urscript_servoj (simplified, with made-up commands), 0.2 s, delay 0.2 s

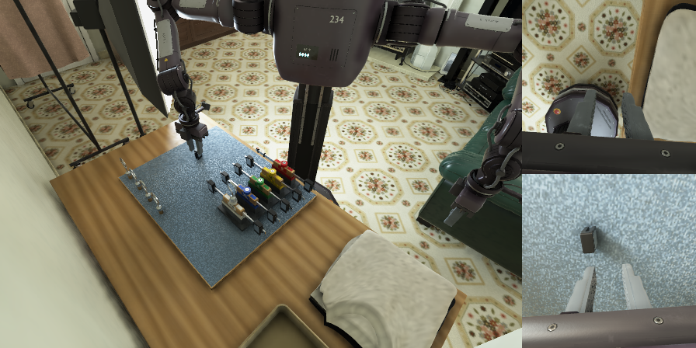R joints 88 100 -122 124 -60 -18 124, 264 -396 844, -1 -1 -100, 25 97 -1, 29. L joints 110 74 -126 98 -73 3 -9, 436 433 925, -1 0 -100, 85 -53 0, 29. Torso joints 775. Base. Camera 975 31 1542, -67 -16 -73, -24 97 0
right: servoj([1.5388, 1.7373, -2.1344, 2.1576, -1.0531, -0.3145, 2.1624])
right: rq_move(188)
left: servoj([1.9175, 1.2968, -2.1969, 1.7112, -1.2677, 0.0519, -0.1605])
left: rq_move(188)
set_torso([0.775])
set_base([0.000, 0.000, 0.0000])

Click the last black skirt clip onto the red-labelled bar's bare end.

right: servoj([1.5412, 1.7102, -2.1354, 2.1442, -1.0579, -0.3074, 2.1805])
left: servoj([1.9034, 1.2720, -2.1995, 1.6803, -1.2553, 0.0667, -0.1659])
set_base([-0.035, -0.014, -0.0002])
